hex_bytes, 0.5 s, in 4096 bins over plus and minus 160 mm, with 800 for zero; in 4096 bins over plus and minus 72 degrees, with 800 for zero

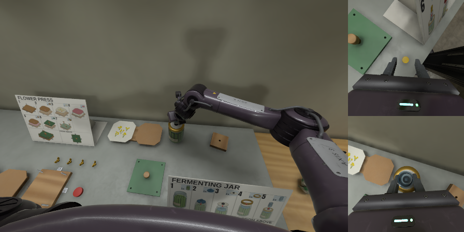R 14 552 435, -15 88 46, 95 0 30, 35. L -127 683 7, 40 90 18, 41 0 -91, 50. Base. Head 6 50. Camera 1593, 0 77 64, 100 0 0

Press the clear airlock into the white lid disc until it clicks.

7728018E9800800800FFF7FF80B7FD8008008008C9800800800800800
